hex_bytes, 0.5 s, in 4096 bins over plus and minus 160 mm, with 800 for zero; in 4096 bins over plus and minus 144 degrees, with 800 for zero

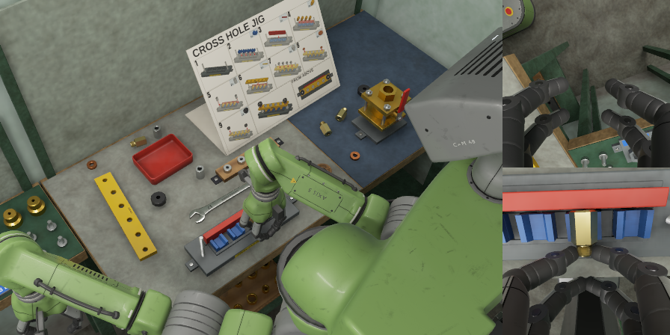R 39 1163 714, 0 100 0, 79 0 61, 10, tips 18 -14 146, 18 12 146, -18 4 146, -18 -6 146. L -367 1076 447, 0 100 0, -97 0 -25, 35, tips 18 26 147, 18 -25 146, -18 -26 146, -18 25 146. Base. Camera 1210, 1 79 61, 100 -1 0

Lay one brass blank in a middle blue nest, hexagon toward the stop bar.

8027FF816800800800FFF7FE75884C8008F28788008DF88880072587B800800800800800800B8A800800800800800800800800800800800800800800800
